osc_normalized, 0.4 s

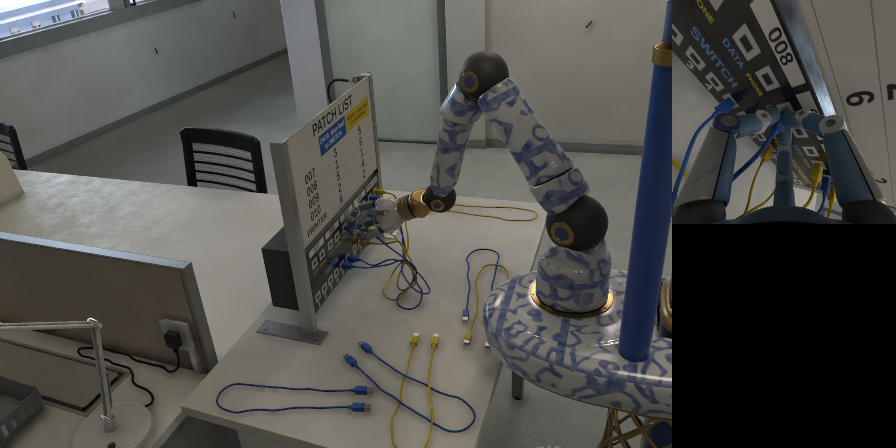R 598 -131 183, 92 2 -40, 23 -85 47, 6, tips 0 -14 144, 5 2 141, -12 8 145. Base. Camera -5 1121 938, 41 -78 -47, -91 -40 -12

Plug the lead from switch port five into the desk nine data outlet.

[0.038, 0.002, 0.002, 0.000, 0.000, 0.000, 1.00, 0.000, -0.007, 0.004, 0.000, 0.000, 0.000, 0.000, 0.000, 0.000, 0.000, 0.000, 0.000]
